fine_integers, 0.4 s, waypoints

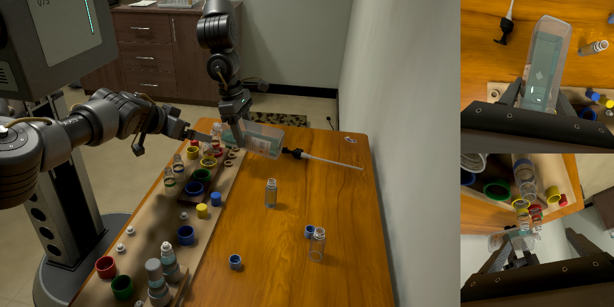R 446 -7 141, 33 75 -57, -91 41 0, 110. L 576 61 105, 29 -3 -96, -10 -99 0, 59. Base. Camera 794 -728 590, -26 79 -55, 95 31 -2
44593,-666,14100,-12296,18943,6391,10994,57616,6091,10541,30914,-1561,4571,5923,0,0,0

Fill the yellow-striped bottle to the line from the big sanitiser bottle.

44519,-680,14106,-12296,18941,6390,10994,57568,6088,10664,30908,-1563,4612,5296,-3,0,2
